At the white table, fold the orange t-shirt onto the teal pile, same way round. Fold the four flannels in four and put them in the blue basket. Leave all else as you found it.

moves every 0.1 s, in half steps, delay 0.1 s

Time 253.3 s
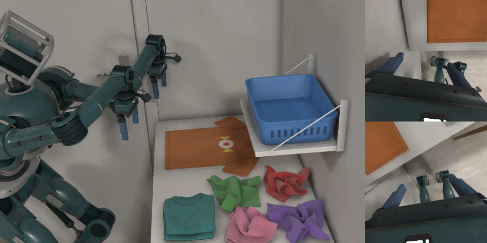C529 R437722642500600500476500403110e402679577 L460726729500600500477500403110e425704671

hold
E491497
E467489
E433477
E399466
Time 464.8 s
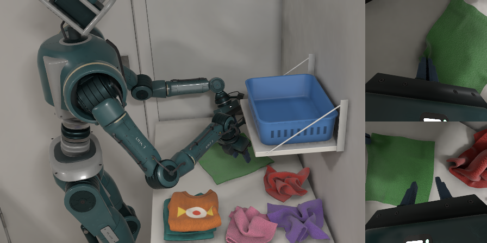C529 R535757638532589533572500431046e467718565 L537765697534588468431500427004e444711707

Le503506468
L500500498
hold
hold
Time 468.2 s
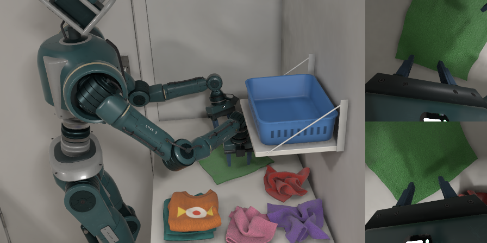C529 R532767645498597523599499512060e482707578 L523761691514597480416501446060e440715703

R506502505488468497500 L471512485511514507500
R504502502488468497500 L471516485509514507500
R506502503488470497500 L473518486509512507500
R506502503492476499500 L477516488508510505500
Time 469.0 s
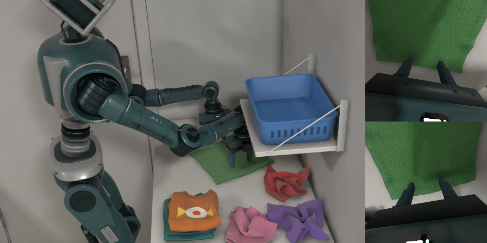C529 R534768646494599511591500542060e486702586 L515766686505599489409500458060e437717701

hold
R500504500 L502502500
R500506500 L502506500
R500510500500500498500 L502510500
R502510500 L502512500
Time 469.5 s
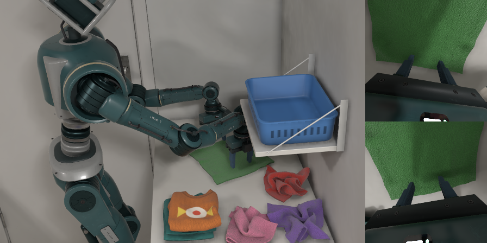C529 R534769646495599511591500542060e486702586 L515767687505599489409500458060e437717701

R502512500 L504512502
R502510502 L504512502
R500510502 L502510500
R500506500502500500500 L502506500
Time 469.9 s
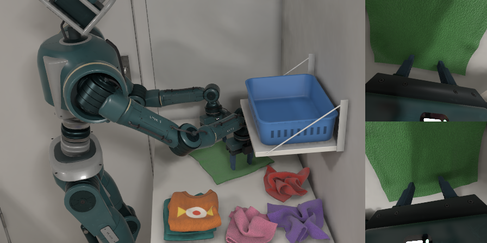C529 R534771646495599511591500542060e485702587 L515770687505599489409500458060e437717701

R500504500
L500502500
hold
hold
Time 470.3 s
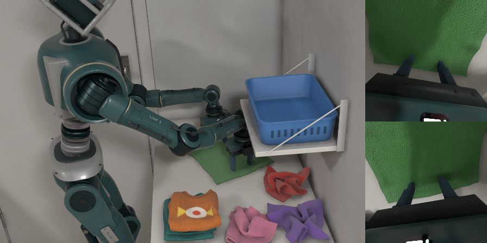C529 R534772646495599512591499542060e485702587 L516770687505599489409500458060e438717701

hold
R500502500 L500502500
R500506500 L500506500
R500508500 L500508500
R500508500 L500508500
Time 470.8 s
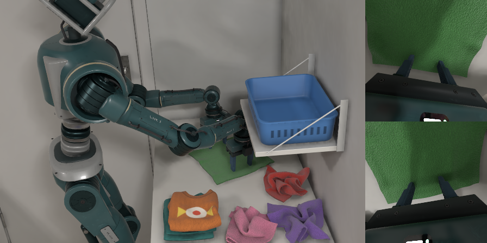C529 R534773646495599512591499542060e485702587 L516771687505599489409500458060e438717701

R500506500 L500508500
R500508498500500500497 L500508500
R500508498500500500496 L500508500
R500508500500500500490 L500508500
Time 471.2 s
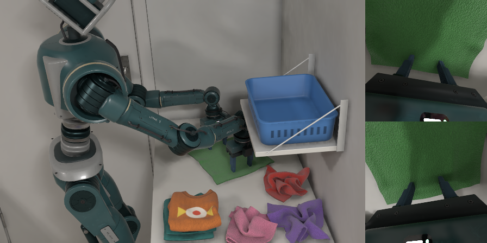C529 R534773646495599512591499542053e485702588 L516772687506599489409501458059e438717701

R500508500500500500503
hold
hold
hold
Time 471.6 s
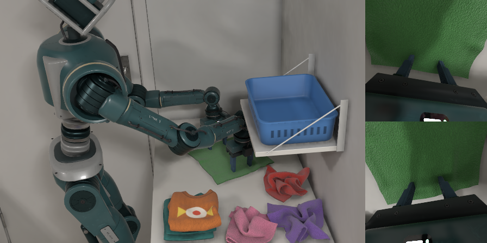C529 R534773646495599512591499542059e485702588 L516772687506599489409501458059e438717701

hold
R500506498500500500497 L500508500500500502497
hold
R500508498500500500497 L500508500500500502497
hold
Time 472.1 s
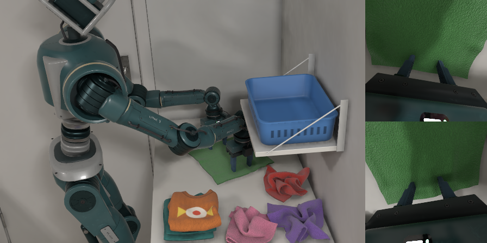C529 R534773646495599512590499543054e485702588 L516772687505599489409500458055e438717700

R500508498500500500497 L498506500498500500497
L498508500
R500508498500500500497 L498508500500500502497
hold
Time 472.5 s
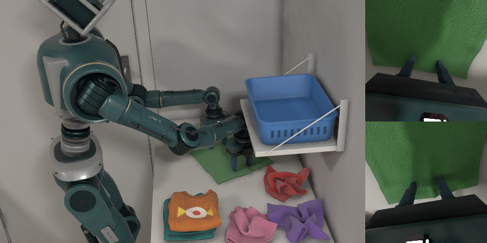C529 R534773646495599512590499543049e485702588 L516772687506599489409501458049e438717701

R500508498500502500497 L498508500500500502497
hold
R500508498500500500497 L498508502500500502497
hold
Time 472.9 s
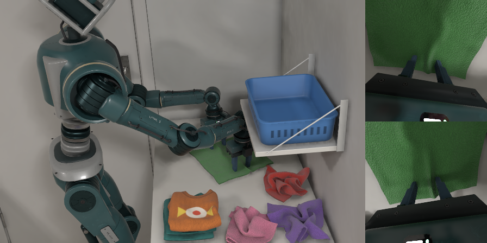C529 R534773646495599512591499542044e485702588 L516772687506599489409500458044e438717700

R500508498498500500497 L498508502500500502497
hold
R500508498500500500497 L498508500498500500497
hold
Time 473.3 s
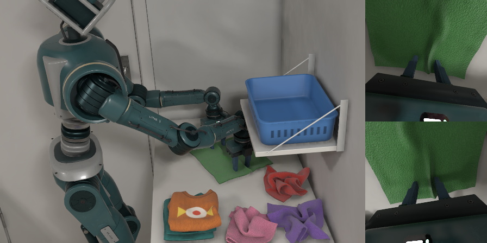C529 R534773646495599511590499543038e485702588 L516772687506599489409501458039e438717701

R500508498500500500497 L498508502500500502497
L498510502
R500508498500500500497 L498510502500500502497
L498508500
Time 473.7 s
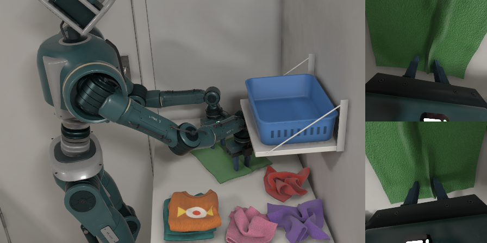C529 R534773646496599512590499543033e485702588 L516772687506599489409500458034e438717701

R500510498500502500497 L496508500500500502497
hold
R500508498500500500497 L498508502500500502497
L498510502
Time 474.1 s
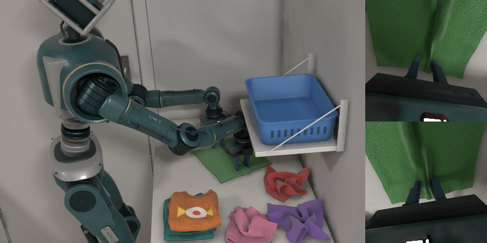C529 R534773646496599512590499543028e485702588 L516772687505599489409500458029e438717701

R500508498500500500497 L498510502500500502497
L498508502
R500508498498500502497 L498508502500500502497
hold
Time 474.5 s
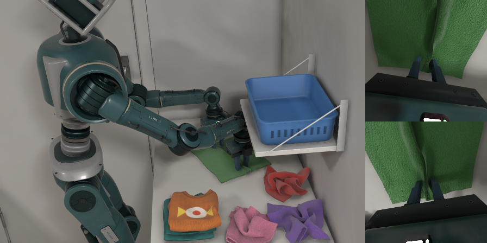C529 R534773646495599511590500543023e485702588 L516772687505599489409500458024e438717701

R498510498500500500497 L498508500500500500497
R498508498
R498508498500502500497 L496508502500500502497
hold
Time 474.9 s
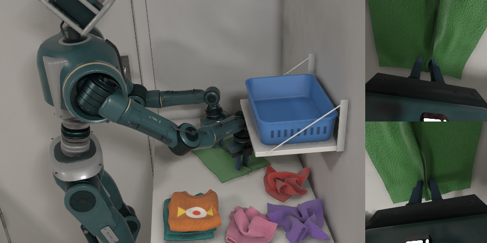C529 R534773646496599512591499542018e485702588 L516772687506599489409501458019e438717701

R500508498500500500497 L498510502500500502497
hold
R500510498500500502497 L498508502500500502497
hold
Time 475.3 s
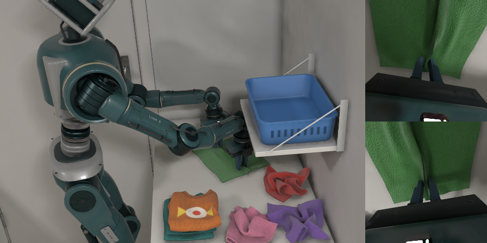C529 R534773646495599512591499542013e485702588 L516772687505599489409500458015e438717701

R500508498498500500497 L498508502500500500497
hold
R498508498500500500497 L498510500500500502497
hold
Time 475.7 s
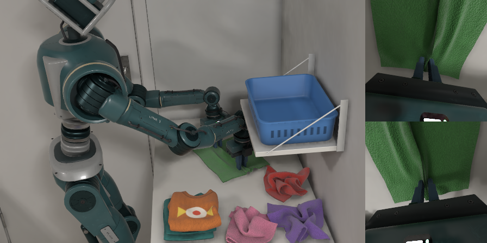C529 R534773646496599512590499543009e485702588 L516772687506599489409500458011e438717701

L498508502500500502497
hold
R500510498
hold
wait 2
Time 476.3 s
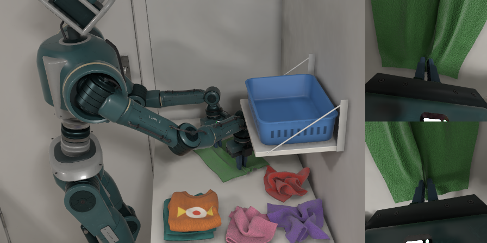C529 R534773646496599512590499543009e485702588 L516772687505599489409500458008e438717701

R498498496503502494495 L496500500505498494500
R497486494505502488495 L492490499507498487500
R495466494508502479500 L490474499510500479500
R493450493510502473500 L490458499512502473500
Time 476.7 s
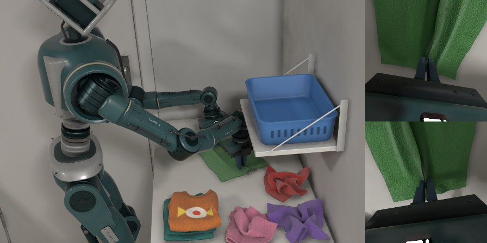C529 R534770645504599515590490542007e483705580 L515769687514599493410510458007e432720702

R489446491513506469500 L492450499515506469500
R485446491513508469500 L496446498513508469495
R485444493513508471500 L500446498513510469500
R486442497513510471500 L502444500513510471500
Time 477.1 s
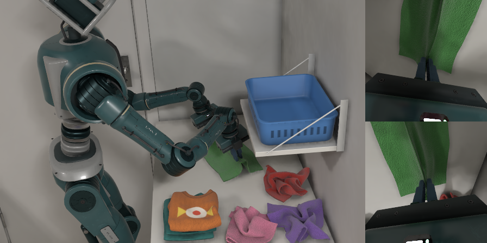C529 R531758644526594523588467535007e479709566 L514758686536593501413534464005e423723705

R490444497510512477500 L504442500510510477500
R490442497508512481500 L508440503506512482500
R494442497505514484500 L512442503503514486500
R494444497503514486500 L516444505503514486500
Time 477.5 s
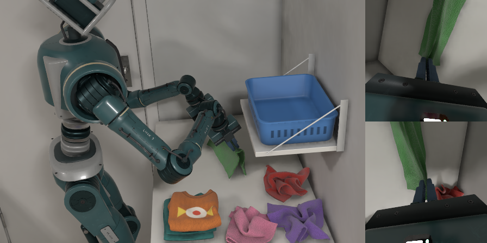C529 R528746643542587525584453525007e477710561 L515746686548587502416547473005e421723709

R496454498503510490500 L516454505503512490500
R498466500503508492500 L514468505503508492500
R500484500 L508484503
L502494500
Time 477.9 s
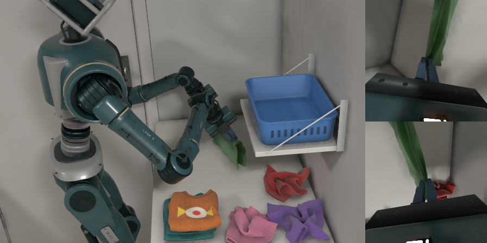C529 R528738643548585524583448520006e478709561 L517738687553585501417552479004e423721712

hold
hold
hold
hold
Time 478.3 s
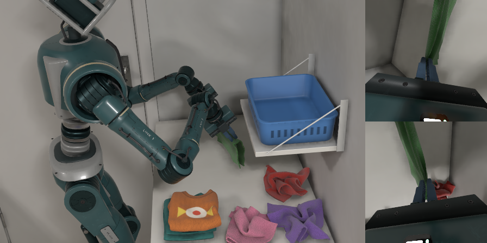C529 R528739643548585524583448520006e478709561 L517738687553585501417552479004e423721712

hold
hold
hold
hold
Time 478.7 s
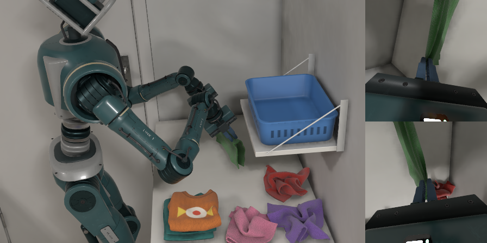C529 R528739643548585524583448520006e478709561 L517738687553585501417552479004e423721712

hold
hold
hold
hold
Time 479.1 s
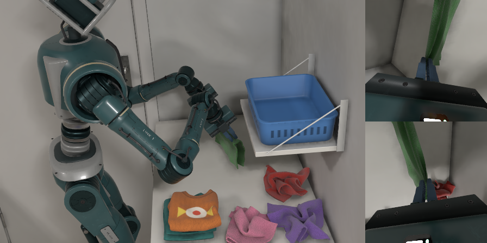C529 R528739643548585524583448520006e478709561 L517738687553585501417552479004e423721712

hold
hold
hold
hold
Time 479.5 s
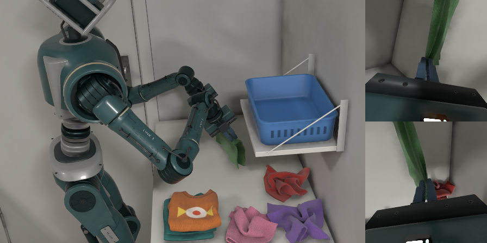C529 R528739643548585524583448520006e478709561 L517738687553585501417552479004e423721712

hold
hold
hold
R496508498500500498500 L494508499500500498500
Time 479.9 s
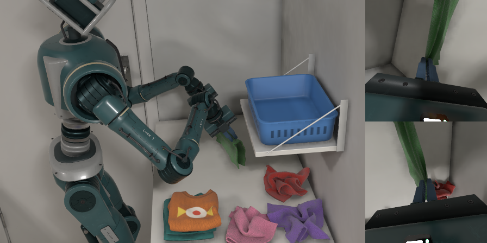C529 R528739643548585524583448520006e478709561 L517738687553585501417552479004e423721712

R490520495501500494500 L488518499502502496500
R481532492503500492500 L480528498503502492500
R473538492503500492500 L472534498503502490500
R467536489503500492500 L464536495503500492500e444516499
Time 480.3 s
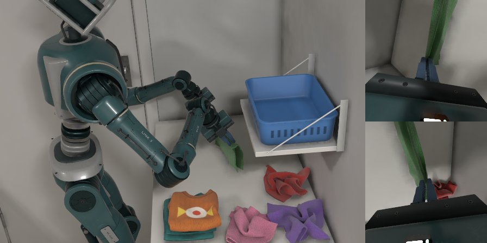C529 R524744642551582525581444519006e473712558 L513743687557582501420556481004e416724713

R465534489501502492500 L460532495503500494500e446514497
R459532488501502494500 L459530492503500494500e446512499
R457528488500500496500 L457528492e446508501
R457528488500500496500 L457530490500500496500e448506499
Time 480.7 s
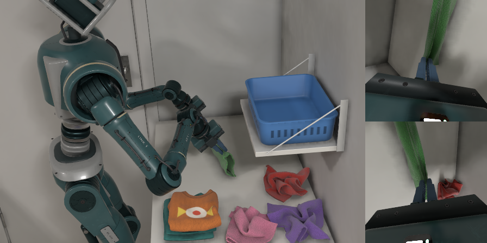C529 R515752639554580526578441519006e467715553 L504750685560580502422560481004e405726712

R459532488 L457530490
R459534490 L457534492
R459536490 L459536492
R461536489 L460538493
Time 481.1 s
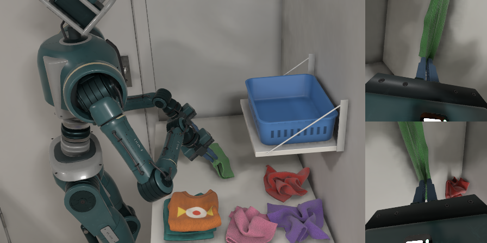C529 R507758638555579526578440518006e461718550 L496757683561579501422560481004e394727712

R461536489 L460538493502500502500
R461538491500500502500 L459538492
R463536491500500504500 L460536493500500504500
R469530491498500504500 L468530493500500504500
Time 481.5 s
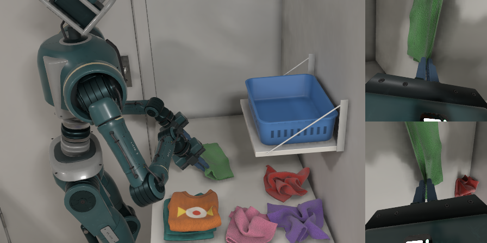C529 R499765636554580526579441519006e456719548 L488765681560580501421559481004e387726712

R477522492 L476522496500498504500
R488512495
L496504500
hold
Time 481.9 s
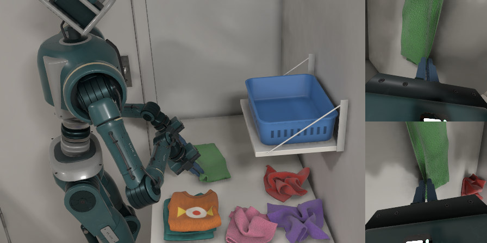C529 R496768635553581525579442519006e454720547 L485767680558581501421558481004e384726711

hold
R500500500500500496517 L500498500502500496520
R500500502501500492500 L500498500503502490500
R498500504503500490500 L498498498503502488500
R496498504503500490500 L498498496503500490500
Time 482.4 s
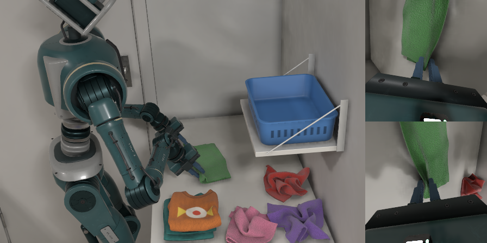C529 R496768635556579526577439519023e452720547 L485767680562579502423561482023e382726711

L500498496503500492500
L500500498
hold
hold
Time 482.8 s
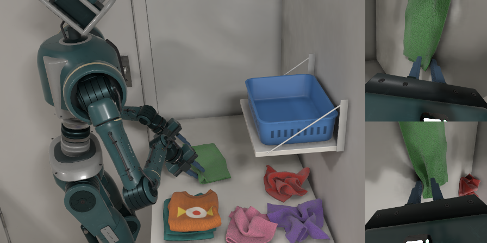C529 R495768635558577527575437518023e451720546 L484767680565576503426565483024e381726711

R494496499 L494496499500500502500
R486492499500502500500 L486490497498498502500
R478484496500502502500 L478482494498498504500
R474476496500500504500 L474478494497498506500
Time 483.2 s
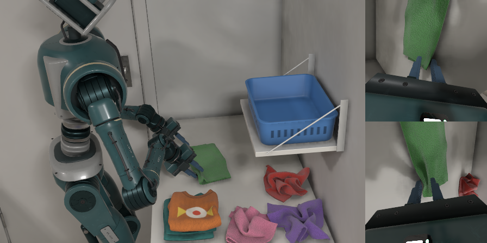C529 R492766634558577526576437518023e450721546 L481765679564577503424563481024e379725711

R479472492497500508500 L476472496497500510500
R485468491497500512500 L480468498497500514500
R493464489497500514500 L488464505497500516500
R495466490497500516500 L489466507497500516500
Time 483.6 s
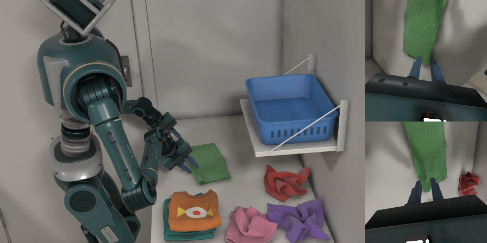C529 R489760633552582525580443519023e452720545 L478759679557582501420556480024e380725712

R497472490497500514500 L493472507497500514500
R497480494497500510500 L495480506497500510500
R498490496 L500488504
R500496500500500502500
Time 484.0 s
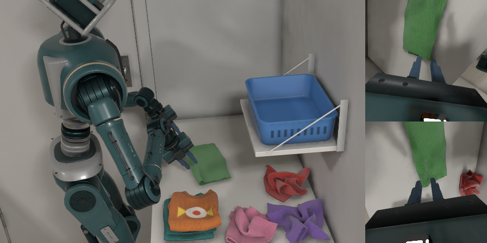C529 R488755631546585523584449520023e454719545 L477754680551586499416550479024e383725714

L500500500
R500500500
L500500500500500500514
L506500501498492502500
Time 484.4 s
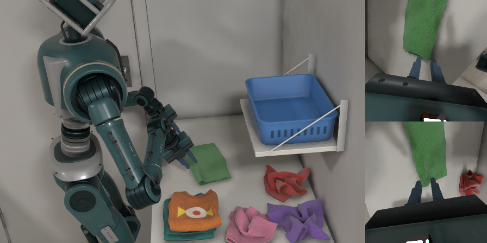C529 R488755631546586523584450520023e454719545 L477754680551586499416550479024e383725714

L512502501494484503500
L522502502490476505500
L526502504487470507500e524516456
L530502505485464507500e528518450
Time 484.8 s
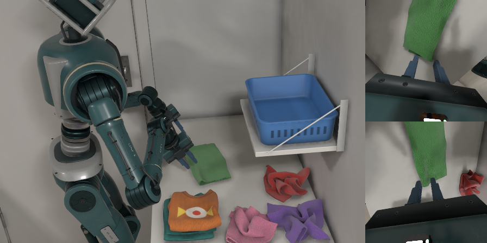C529 R488755631546586523584450520023e454719545 L480754681548588501419545463038e387728708

L528504502483464507500
L528504502485464507500
L528504502485464507500
L528504502485464507500
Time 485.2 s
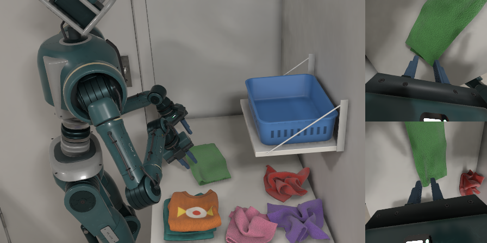C529 R488755631546586523584450520023e454719545 L487756681542591503432534436038e394730699

L528504502485466507500
L528506504485466507500
L528506502485464507500
L528506502487464507500
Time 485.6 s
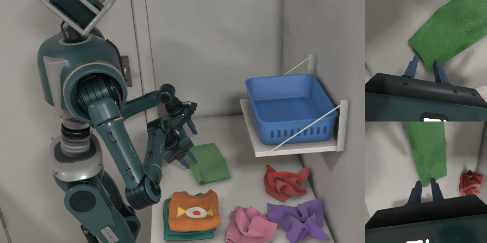C529 R488755631546586523584450520023e454719545 L493757682537593503449523417038e401731691

L528506504489464509500
L528508504491464509500e544494478
L528510504491464509500e544492484
L526512504493464511500e545490492
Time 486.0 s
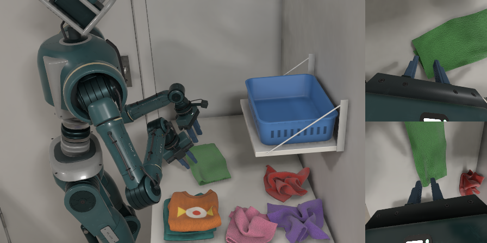C529 R488755631546586523584450520023e454719545 L498758683530595505468515406038e410730686

L526512502493462511500e546490498
L526512504493464511500e546488502
L528514504491464511500e545486496
L528514502491464511500e545484496
